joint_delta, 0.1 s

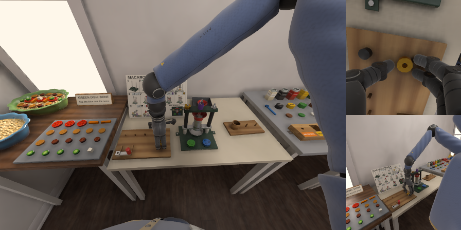R joints 122 1 -119 123 -50 13 12, 512 132 41, 0 1 -100, -96 -28 0, 35, tips 0 -29 177, 15 29 178, -15 28 178. Torso joints 546. Head 8 42. Camera 139 10 588, 74 10 -67, 14 -99 0

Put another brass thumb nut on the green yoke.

R496499498500500494500497t500502500i500500500m500498500
